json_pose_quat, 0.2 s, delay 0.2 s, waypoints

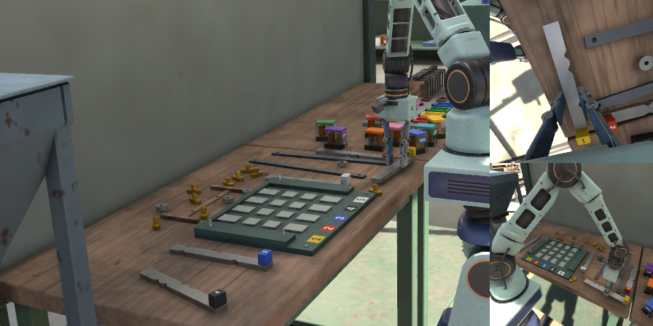R 330 -345 917, 0 1 -100, 100 -9 0, 29. Base. Camera -335 1634 1539, 49 -83 -28, -87 -49 -6
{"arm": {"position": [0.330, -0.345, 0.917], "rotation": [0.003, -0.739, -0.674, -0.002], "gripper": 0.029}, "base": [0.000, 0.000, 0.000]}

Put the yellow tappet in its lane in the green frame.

{"arm": {"position": [0.336, -0.296, 0.967], "rotation": [0.000, -0.766, -0.643, -0.002], "gripper": 0.000}}
